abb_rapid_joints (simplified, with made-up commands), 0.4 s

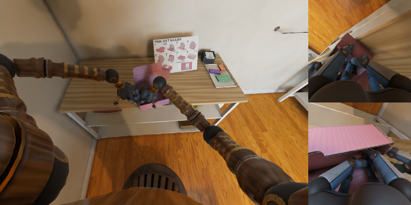R joints 13 36 -62 91 41 -78 -19, 659 182 839, 15 47 -87, 24 84 49, 0, tips 0 24 161, 27 2 188, 2 28 187, -32 4 190. L joints 57 92 -121 112 84 -41 -12, 622 234 869, 13 -32 -94, -38 86 -34, 0, tips 0 -25 161, 31 -5 189, -1 -31 189, -31 -2 190. Torso joints 376. Base. Head 8 55. Camera 109 12 1610, 57 8 -82, 14 -99 0
T_ROB_R: MoveAbsJ [13.2,35.7,-62.3,91.3,41.3,-78.5,-18.8], v10, fine, tool0;
T_ROB_R: g_MoveTo 0.0;
T_ROB_R: Set_thumb [0.0,24.2,160.5];
T_ROB_R: Set_index [26.9,1.7,188.2];
T_ROB_R: Set_middle [2.2,27.7,187.0];
T_ROB_R: Set_ring [-32.3,3.9,190.0];
T_ROB_L: MoveAbsJ [57.3,91.9,-121.1,112.2,83.8,-40.9,-11.7], v10, fine, tool0;
T_ROB_L: g_MoveTo 0.0;
T_ROB_L: Set_thumb [0.0,-25.4,161.1];
T_ROB_L: Set_index [30.8,-4.7,189.3];
T_ROB_L: Set_middle [-0.8,-30.8,189.0];
T_ROB_L: Set_ring [-31.5,-2.3,189.6];
Set_torso [376.4];
Set_base [0.0,0.0,0.0];
Set_head [8.0,54.9];

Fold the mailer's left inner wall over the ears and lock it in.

T_ROB_R: MoveAbsJ [12.4,35.5,-62.2,90.4,41.9,-77.4,-18.8], v20, fine, tool0;
T_ROB_R: Set_thumb [0.0,25.3,159.4];
T_ROB_R: Set_index [59.1,28.8,188.9];
T_ROB_R: Set_middle [7.3,20.1,183.9];
T_ROB_R: Set_ring [-32.1,4.0,190.0];
T_ROB_L: MoveAbsJ [55.9,90.3,-121.8,110.6,82.3,-40.5,-11.5], v20, fine, tool0;
T_ROB_L: Set_thumb [0.0,-26.0,160.0];
T_ROB_L: Set_index [36.4,-32.0,186.5];
T_ROB_L: Set_middle [-2.6,0.2,176.0];
T_ROB_L: Set_ring [-34.5,-38.2,184.4];
Set_base [-0.1,0.0,0.0];
Set_head [8.2,54.9];
